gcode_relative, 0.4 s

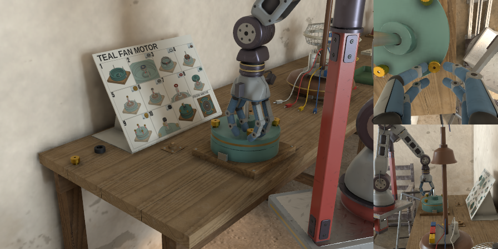R 563 209 112, 0 0 -100, -88 -48 0, 29, tips 18 -22 147, 18 22 147, -18 22 146, -18 -22 146. Base. Camera -348 608 530, 90 -23 -38, -26 -97 0

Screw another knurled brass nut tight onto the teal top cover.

G91 G1 X2.3 Y2.5 Z-2.6 A0.0 B0.0 C-4.2 S17.5
M100 (thumb) 0.0 5.4 -0.3
M100 (index) 0.0 -5.8 0.0
M100 (middle) 0.0 -5.1 0.1
M100 (ring) 0.0 5.3 -0.1
